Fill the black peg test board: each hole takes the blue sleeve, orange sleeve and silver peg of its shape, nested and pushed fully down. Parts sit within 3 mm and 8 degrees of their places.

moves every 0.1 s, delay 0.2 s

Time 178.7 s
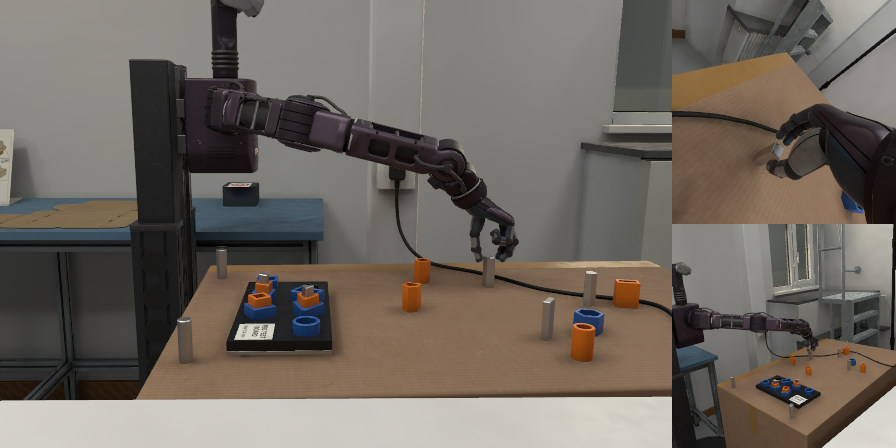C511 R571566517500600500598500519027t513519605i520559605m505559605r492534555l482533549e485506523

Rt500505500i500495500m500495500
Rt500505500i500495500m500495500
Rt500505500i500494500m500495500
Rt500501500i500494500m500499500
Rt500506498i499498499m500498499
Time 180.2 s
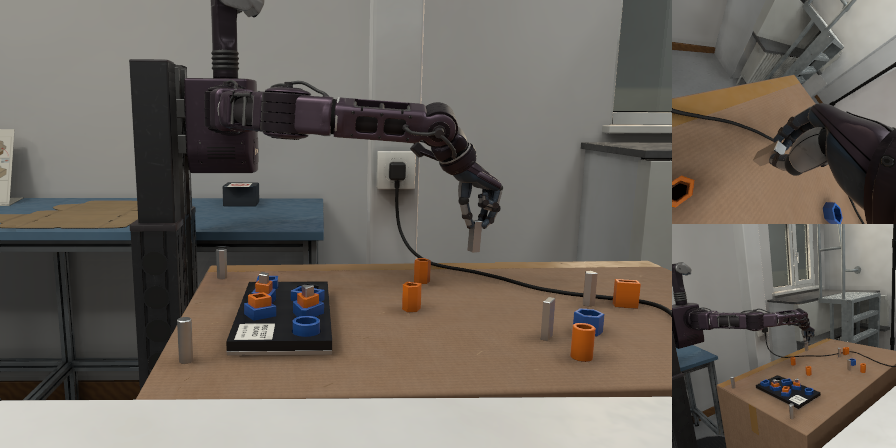C511 R563548518501600500592499539012t513526604i520551606m506551606r492534550l482533545e478501518

R477497503501493500500t501507498r499501499l500501499
R487500503500496501500
R494500502
hold
hold
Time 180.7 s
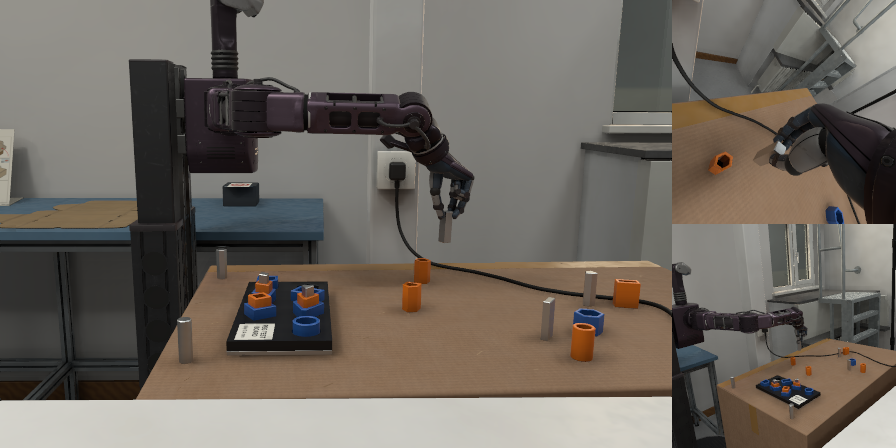C511 R551546519500600500586500551012t513526604i520551606m506551606r491535549l482534544e466500512

B499500500
B492496496
B479489490
B464481484
R494498497501500499500 B454477480
B450475478
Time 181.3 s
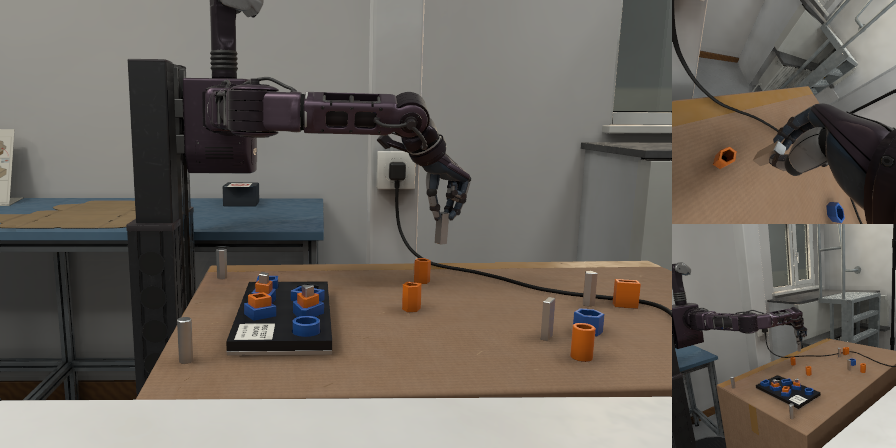C511 R548546517499600499586501550012t513526604i520551606m506551606r491535549l482534544e462500510

B454477479
B462481483
B476488490
B489493495
B492488494
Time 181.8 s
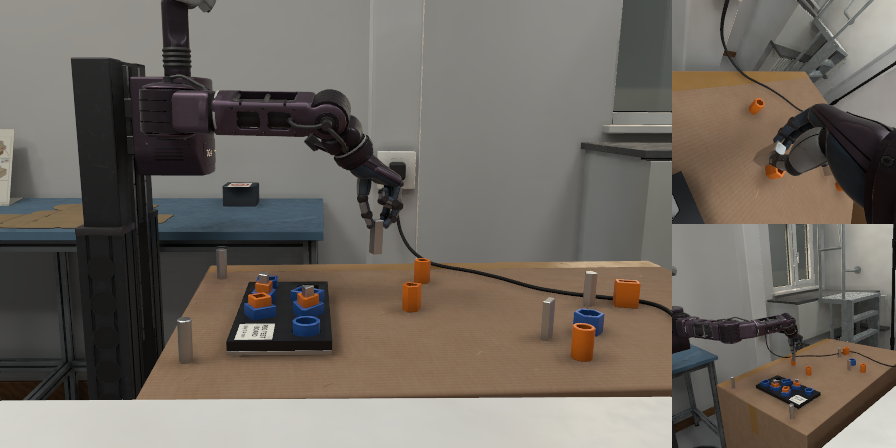C511 R513546494501600500590499544012t513526604i520551606m506551606r491535549l482534544e428500494

B485476488
B476464482
R492499494 B470457478
B470456477
B474462480
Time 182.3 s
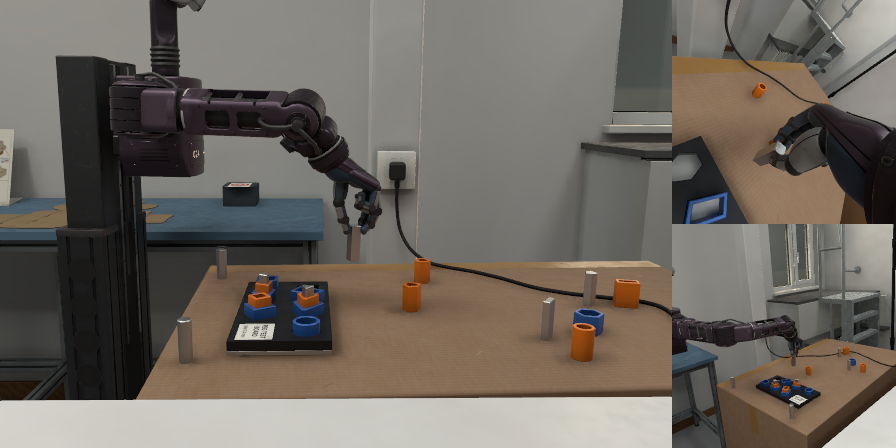C511 R505546482500600500591500541012t513526604i520551606m506551606r491535549l482534544e419500485

B482473486
B491488494
hold
hold
hold
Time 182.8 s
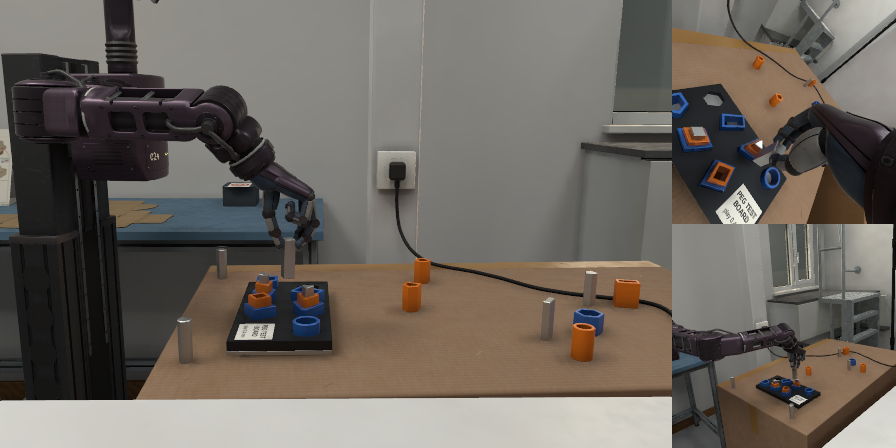C511 R483546459501600501594499535012t513526604i520551606m506551606r491535549l482534544e399500467

hold
hold
hold
hold
R490499505500496500500
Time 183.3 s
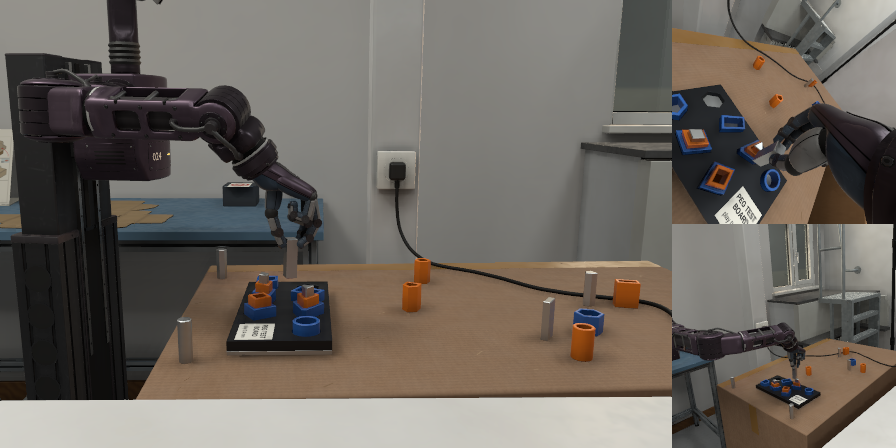C511 R484546460500600500593500536012t513526604i520551606m506551606r491535549l482534544e399500468

R480500507500492500500
R470505509500488500500
R468510510499487500500
R477516508500489501500
R489517505500493501500
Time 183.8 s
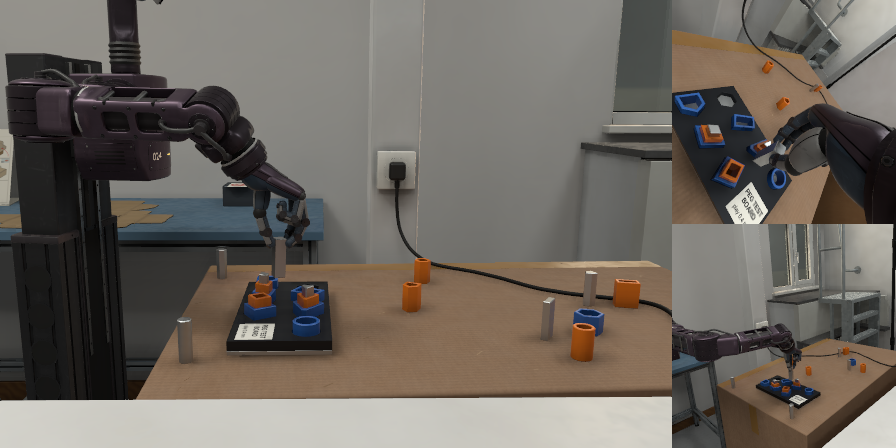C511 R478546461500600500590500543012t513526604i520551606m506551606r491535549l482534544e394500467

R498512502
hold
hold
hold
R499500500500500498500
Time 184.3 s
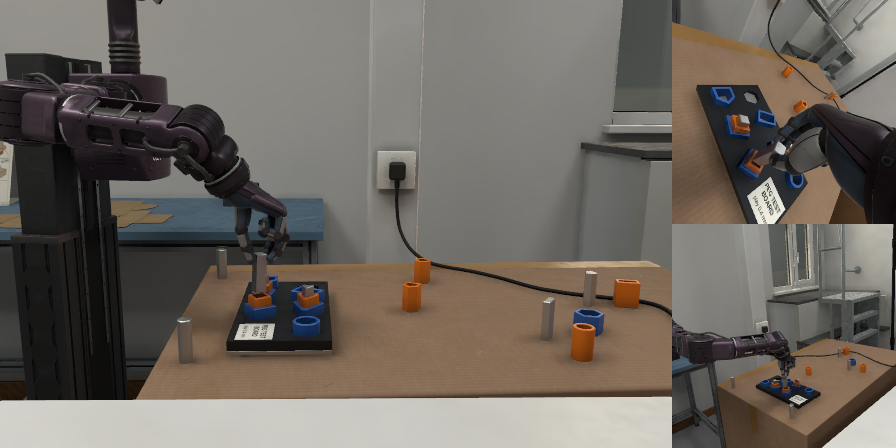C511 R472552463500600500585500552012t513526604i520551606m506551606r491535549l482534544e390501467

R499502499501500496500
R498504499501500496500
R499505500
R499506501
R500507502
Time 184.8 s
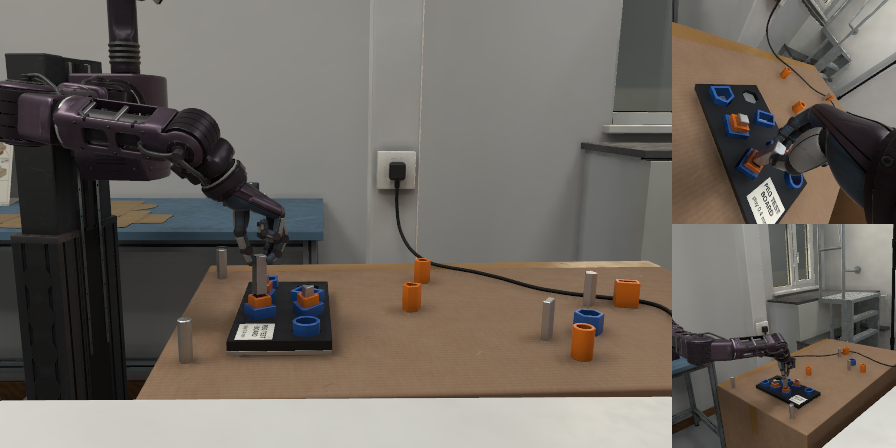C511 R472553463503600501585497552012t513526604i520551606m506551606r491535549l482534544e389501467

R500511501
R500514501
R500517501
R500517501
R500516501
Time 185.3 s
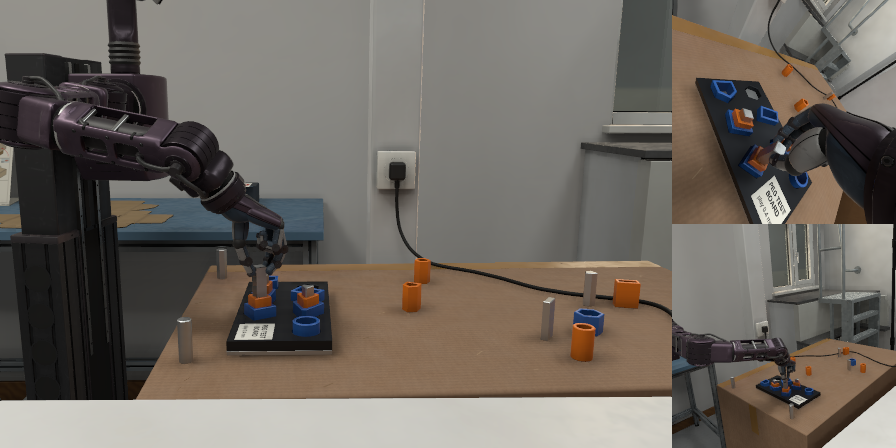C511 R472558463504600501585497553012t513526604i520551606m506551606r491535549l482534544e390502467

R500514501
R499509502
hold
hold
hold
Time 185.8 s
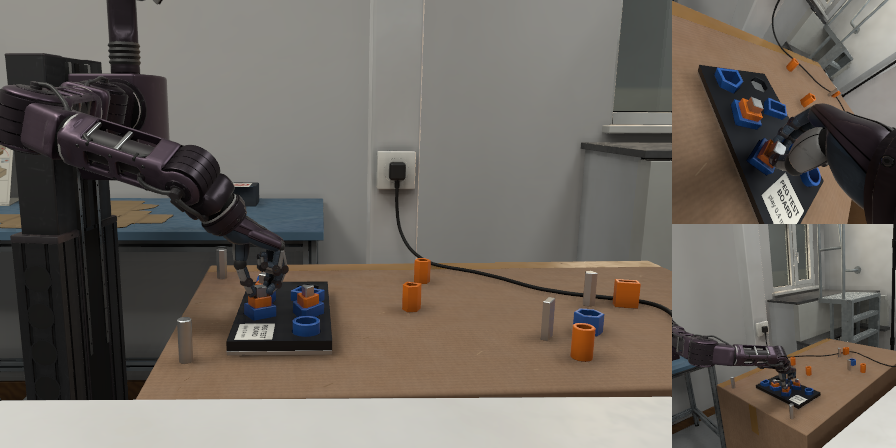C511 R472565463504600501585496552012t513526604i520551606m506551605r491535549l482534544e391504467

hold
Rt500505499i500497499
Rt500502500i500499500m500499500
Rt500499500i500501500m500501500
Rt500497500i500504500m500503500
Rt500495500i500505500m500506500
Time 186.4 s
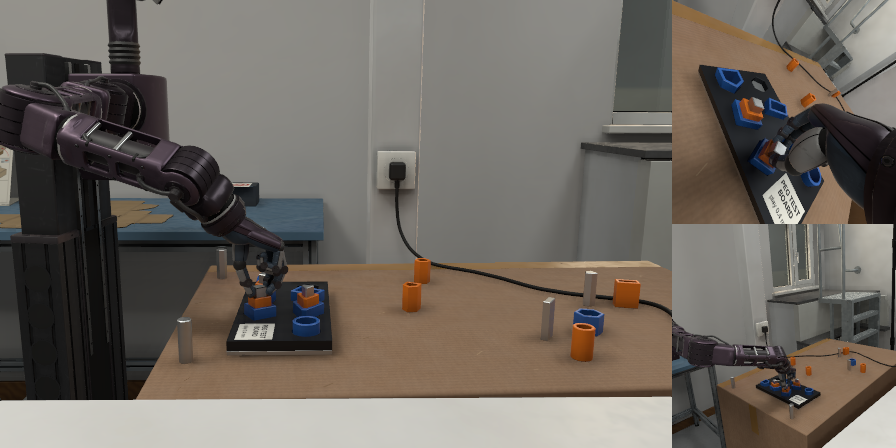C511 R472565463504600501585496552013t513526605i521551606m506551605r491535549l482534544e391504467

Rt500484500i500516500m500518500r500499502l500499502
Rt500485500i500517500m500522500r501498503l501498503
Ri499512499m500515499r500500505l500499504
Rm500504500r500500504l500500503
Ri500501500m500498500l500500502
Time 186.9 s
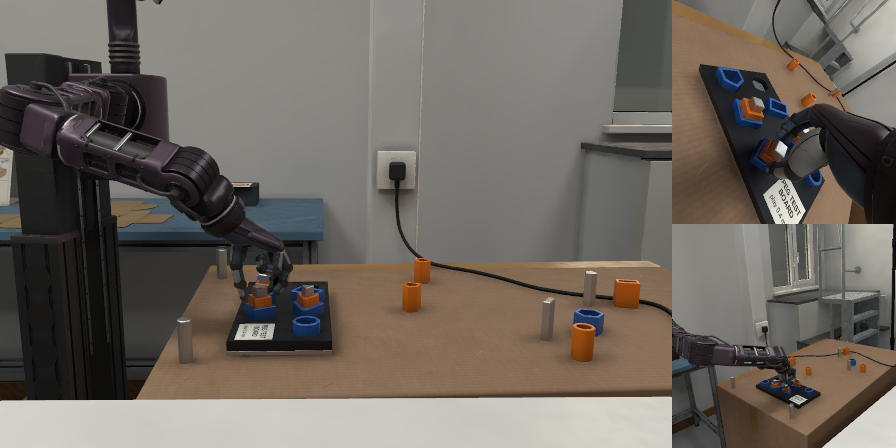C511 R472565463504600501585496552047t513510605i521568606m506571605r492533551l482533546e391504467

R500497501r500500502
R501488501500501500500l500500501
R503478502500503500500
R514474507500509500500
R527477512500516500500l501500501
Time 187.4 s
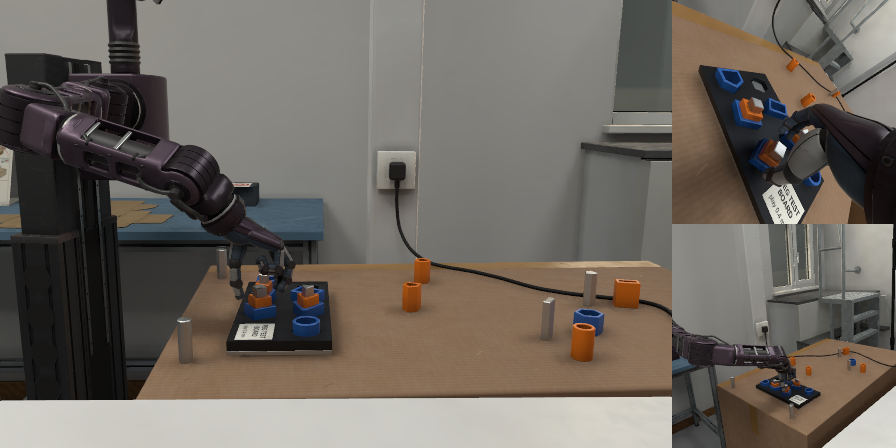C511 R472564463504600501585497552051t513508605i520571605m506571605r492534555l482533549e391503467

R540485517500520501500
R547493519500522501500
R550498521500522501500e540498506
R551500521499522500500
R551499521499522500500
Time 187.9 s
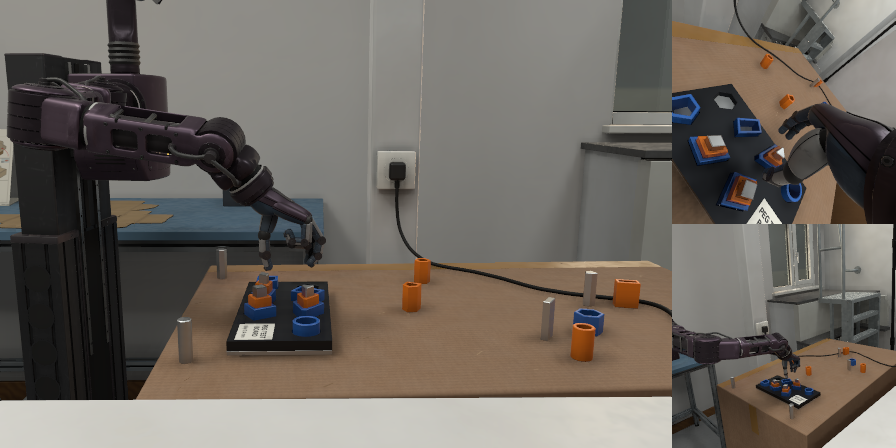C511 R485555468502600500595498531051t513508605i520571605m506571605r492534556l482533550e397503468

R551499521500523500500
R551499521500523500500
R551500521500523500500
R550501521500522500500
R548503520500522500500
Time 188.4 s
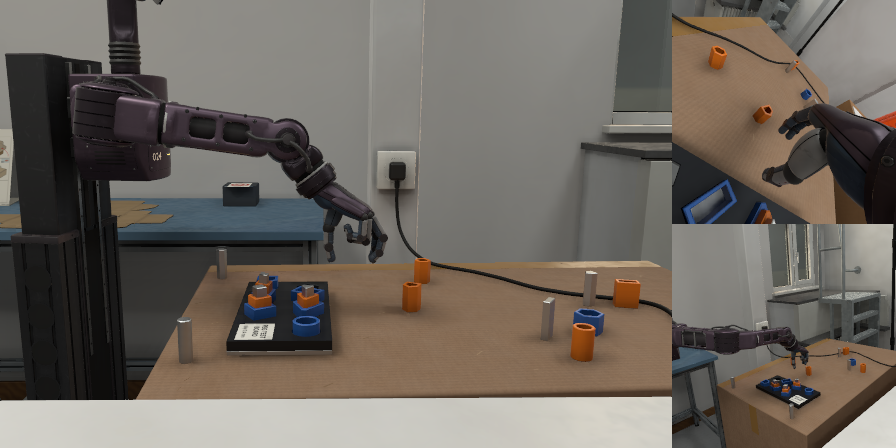C511 R508555476501600500600499495051t513508605i520571605m506571605r492534556l482533550e418502474

R541512517500521501500
R532521514499519501500
R518525508499514500500
R507522504499509500500e512509515
R500514500e504505506
